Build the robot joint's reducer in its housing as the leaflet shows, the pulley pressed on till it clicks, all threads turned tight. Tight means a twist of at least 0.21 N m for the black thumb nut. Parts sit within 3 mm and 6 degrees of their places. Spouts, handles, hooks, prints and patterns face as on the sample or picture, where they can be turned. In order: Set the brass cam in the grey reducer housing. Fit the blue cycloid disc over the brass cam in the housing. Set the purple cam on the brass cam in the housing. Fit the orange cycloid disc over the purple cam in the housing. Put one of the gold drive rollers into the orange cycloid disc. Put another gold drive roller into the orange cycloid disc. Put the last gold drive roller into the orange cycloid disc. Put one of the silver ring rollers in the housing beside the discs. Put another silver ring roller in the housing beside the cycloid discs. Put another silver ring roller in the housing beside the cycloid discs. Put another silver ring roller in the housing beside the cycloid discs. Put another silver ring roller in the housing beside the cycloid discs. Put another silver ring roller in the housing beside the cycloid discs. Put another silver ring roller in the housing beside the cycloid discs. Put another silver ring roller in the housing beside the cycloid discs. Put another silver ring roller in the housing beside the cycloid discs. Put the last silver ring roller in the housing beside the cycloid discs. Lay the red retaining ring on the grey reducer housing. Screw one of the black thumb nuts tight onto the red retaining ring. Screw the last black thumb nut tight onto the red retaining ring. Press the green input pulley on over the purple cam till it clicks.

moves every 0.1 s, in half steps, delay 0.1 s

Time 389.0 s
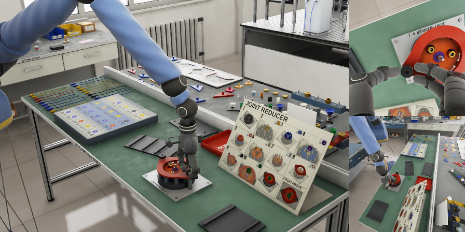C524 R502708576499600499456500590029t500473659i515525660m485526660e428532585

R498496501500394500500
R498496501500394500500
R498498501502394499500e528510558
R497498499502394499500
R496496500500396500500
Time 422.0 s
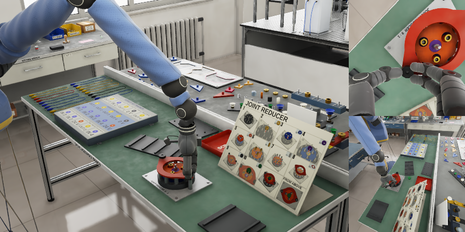C524 R501709576500600499511501599016t500479658i515517660m485518660e426536576

Rt500501500i500499500m500499500
Rt500498500i500501500m500501500
R501496502t500497500i500503500m500502500
Rt500497499i500504499m500503499
Rt500495500i500508499m500506499
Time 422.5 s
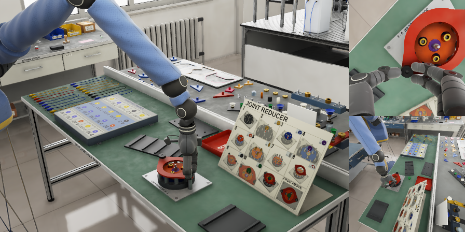C524 R502708576500600499512501599022t500475658i515519661m485520661e425536575

hold
Rt500499501i500504500m500503500
hold
hold
Rt500501500
Ri500499500
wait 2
R497480499
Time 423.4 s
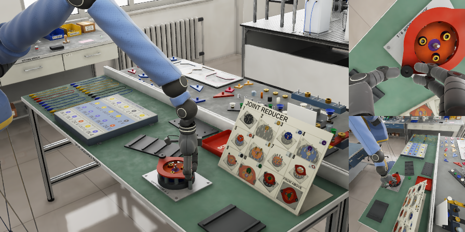C524 R502708576500600500513500599029t500473658i515525660m485525660e425536575

R497464499
R496458502e498486510
R496464502
R498478501
hold
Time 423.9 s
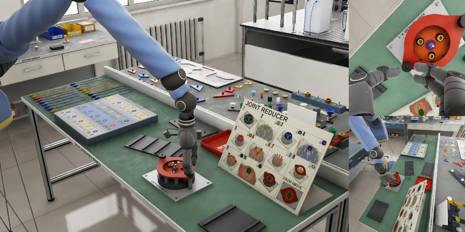C524 R502701576500600500513500599029t500473658i515525660m485525660e422530576

hold
hold
R497496499i500501500
Rt500493508i500508507m500508507
Rt500475517i500528517m500528517
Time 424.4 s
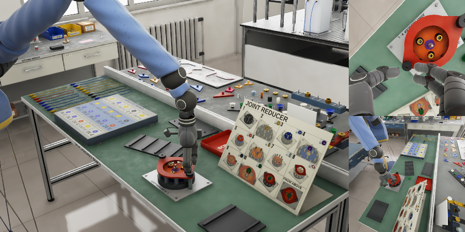C524 R502701576500600500513500599030t500473659i515526660m485526661e422530576

Rt500451519i500550518m500550518
Rt500449510i500554509m500554509
hold
Rt500481497i500517498m500517498
Rm500505499
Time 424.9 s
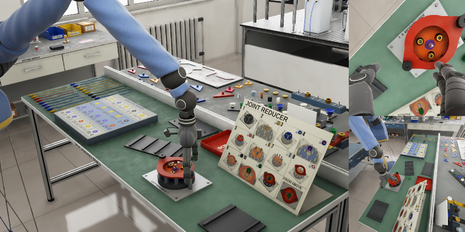C524 R502701576500600500513500599151t500414678i515588679m485588679e422530576

hold
R497494503500502500500t500504500i500496500m500496500
R499482512500512500500t500512500i500488500m500488500
R499470527500524500500t500511500
R499470553500532500500t500509499i500490499m500490499
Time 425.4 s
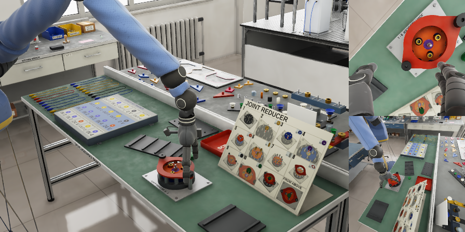C524 R502699577500600500516500599148t500414677i515585679m485585679e422529576

R500480579500534500500t500507499i500490499m500490499
R501490591500536500500t500506500i500489500m500489500
R500498594500536500500t500506500i500488500m500488500
R499498592500534500500t500507500i500488500m500488500
R500498594502536499500t500507500i500488500m500488500
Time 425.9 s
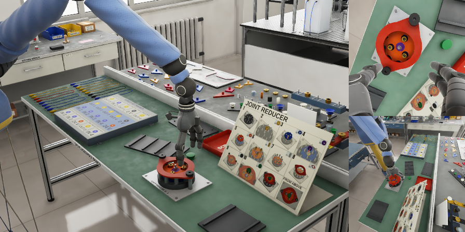C524 R502695600500600499550501587114t500428677i515565678m485565678e423531576

R500498594502536499500t500508500i500488500m500488500e528534514
R499498592500534500500t500508500i500488500m500488500
R499502592500534500500t500509500i500488500m500488500
R500510590502534499500t500509500i500488500m500488500
R499530572502528499500t500510500i500488500m500488500
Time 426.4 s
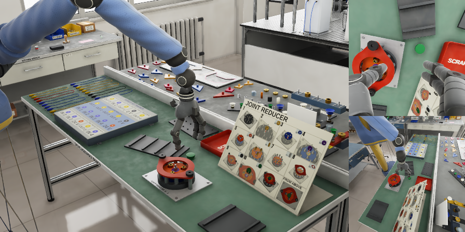C524 R503696626500600499576501565083t500441677i515547678m485546678e430540579

R498548555500520500500t500509500i500489500m500489500
R498558536500510500500t500511500i500495500m500495500
R497556519t500512500i500496500m500496500
R498548505502500499500t500512500
R497536499t500501500i500497500m500497500
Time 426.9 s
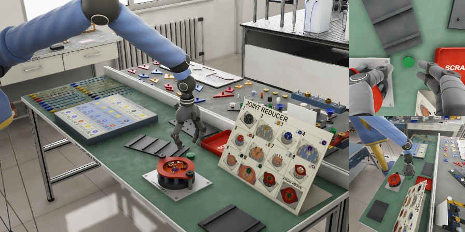C524 R503710637499600499584501555055t500458677i515535678m485535678e437553582

R496518500t500506498i500493498m500493498
Rt500502500i500499500m500499500
Rt500510498i500495499m500495499
Rt500502501i500503501m500503501
hold
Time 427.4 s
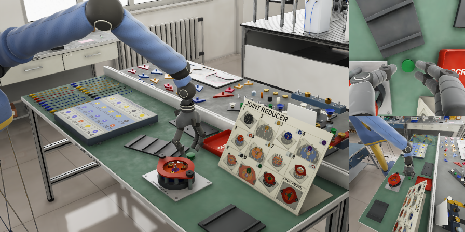C524 R503714637500600500584500555041t500466676i515530677m485530677e438555582

hold
hold
hold
R501510497
R504524494
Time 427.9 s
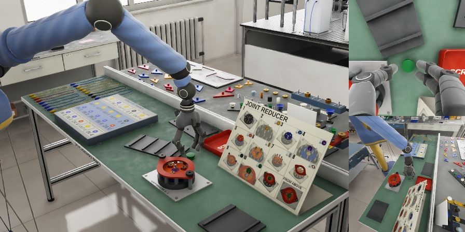C524 R503715637500600500584500555046t500465677i515533678m485533678e439555583

R502532495
R499530498t500505500i500496500m500496500
R497518499t500506500i500495500m500495500
R496504500t500506500i500495500m500495500
R496502500t500506500i500495500m500495500
